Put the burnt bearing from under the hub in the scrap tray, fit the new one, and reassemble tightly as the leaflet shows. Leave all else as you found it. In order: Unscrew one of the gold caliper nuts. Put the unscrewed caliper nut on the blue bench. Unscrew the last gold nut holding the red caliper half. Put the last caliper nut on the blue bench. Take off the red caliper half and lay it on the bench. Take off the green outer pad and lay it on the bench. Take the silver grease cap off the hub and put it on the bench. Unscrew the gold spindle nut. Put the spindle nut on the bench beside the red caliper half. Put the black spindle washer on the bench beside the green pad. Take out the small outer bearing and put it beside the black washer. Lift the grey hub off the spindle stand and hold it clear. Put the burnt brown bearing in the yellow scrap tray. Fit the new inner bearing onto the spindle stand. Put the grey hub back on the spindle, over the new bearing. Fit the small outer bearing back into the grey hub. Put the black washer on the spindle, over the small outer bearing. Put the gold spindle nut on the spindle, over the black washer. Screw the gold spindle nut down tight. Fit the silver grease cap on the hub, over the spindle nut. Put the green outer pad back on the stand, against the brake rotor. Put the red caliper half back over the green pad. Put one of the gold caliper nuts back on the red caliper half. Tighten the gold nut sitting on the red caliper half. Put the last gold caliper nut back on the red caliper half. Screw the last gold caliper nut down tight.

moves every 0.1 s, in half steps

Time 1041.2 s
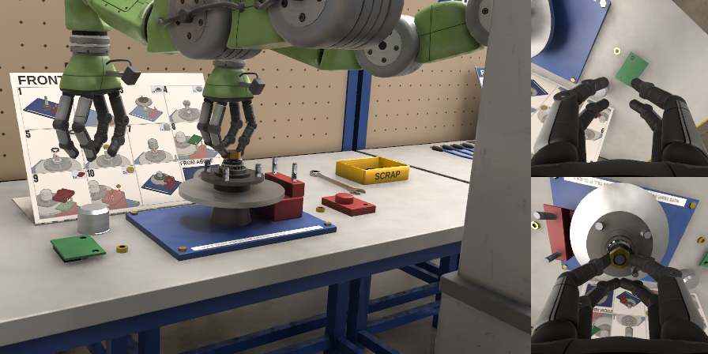C514 R481550524500600500428500430021t519482647i518519647m482506642r482495642e547499486 L430545484501600500455501411031t518523647i518477647m482476647r482524647e484493430

R509502503500530500500
R511502502500536500500
R511502502500538500500
R511502502500538500500
R511502502500536500500
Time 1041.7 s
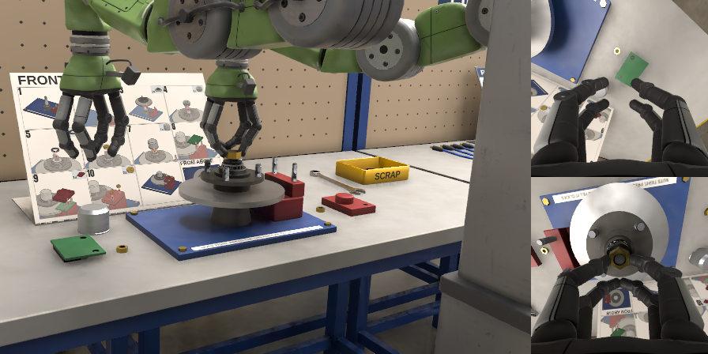C514 R482550525500600500410500457021t518482647i518519647m482506642r482495642e548500486 L430545484501600500455501411031t518523647i518477647m482476647r482524647e484493430

R508502501500524500500
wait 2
Rt500513495i500480493m500492497r500508497
Rt500505499i500493498m500497499r500503499
Rt500499500i500501500m500501500r500499500
Rt500499500i500501500
Rt500498500i500501500m500502500r500498500
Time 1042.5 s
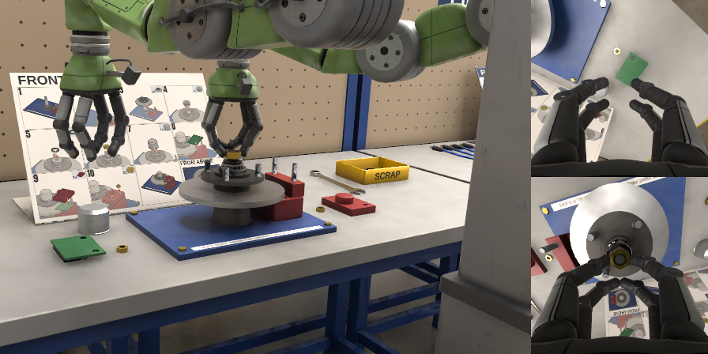C514 R483550525500600500407500464025t518481647i518521647m482507642r482493642e548501486 L430545484501600500455501411031t518523647i518477647m482476647r482524647e484493430

Rt500498500i500502500m500502500r500498500
Rt500496500i500503500m500504500r500496500
Rt500498500i500503500m500503500r500497500
Ri500501499m500506501r500493501
Ri500499500m500508503r500491503
